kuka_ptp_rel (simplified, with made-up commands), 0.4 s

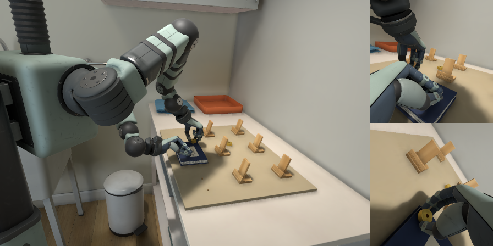R joints 120 7 31 108 53 15 38, 517 -191 46, 0 0 -100, 81 -59 0, 15, tips 8 25 104, 21 52 105, 4 54 105, -8 34 49. L joints 83 -19 46 95 -18 81 -6, 398 -243 57, 34 -82 -46, -94 -25 -23, 0, tips 11 -33 104, 18 -40 105, 3 -41 105, -10 -41 101. Torso joints 704. Base. Camera -233 -599 472, 79 48 -38, 53 -85 4

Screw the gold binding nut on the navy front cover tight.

R: PTP_REL {A1 -2.95, A2 -4.41, A3 2.39, A4 -7.39, A5 8.51, A6 -10.57, A7 13.37}
R: GRIP(0.4)
R: SET_thumb({thumb_x 1.0, thumb_y 0.2, thumb_z -0.1})
